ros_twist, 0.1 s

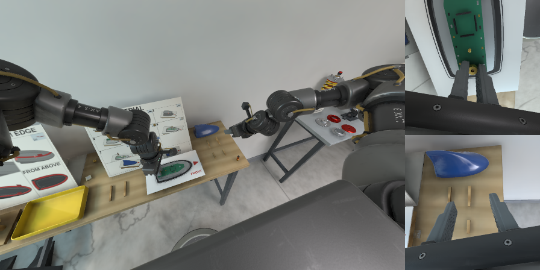R 511 -308 146, 65 14 -74, 21 -98 0, 50. L 453 68 60, 0 1 -100, -94 35 0, 12. Base. Camera 124 -26 624, 63 -22 -75, -32 -95 0

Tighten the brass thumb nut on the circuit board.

right_twist: {linear: {x: 0.000, y: 0.000, z: 0.000}, angular: {x: 0.00, y: 0.00, z: 0.00}}
right_gripper: {position: 0.050}
left_twist: {linear: {x: 0.004, y: 0.000, z: -0.001}, angular: {x: 0.00, y: 0.00, z: -2.19}}
left_gripper: {position: 0.009}
cmd_vel: {linear: {x: 0.000, y: 0.000}, angular: {z: 0.00}}
